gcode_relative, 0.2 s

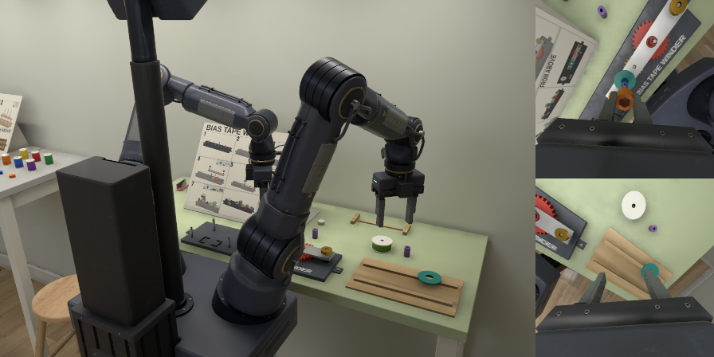R 356 -382 152, 0 0 -100, 65 -76 0, 65. L 316 -41 139, 0 0 -100, -88 -48 0, 26. Base. Camera -662 -608 663, 81 46 -37, 48 -87 -2

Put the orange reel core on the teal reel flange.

T2 G91 G1 X0.2 Y0.1 Z-13.0 A0.0 B0.0 C0.0 S18.2
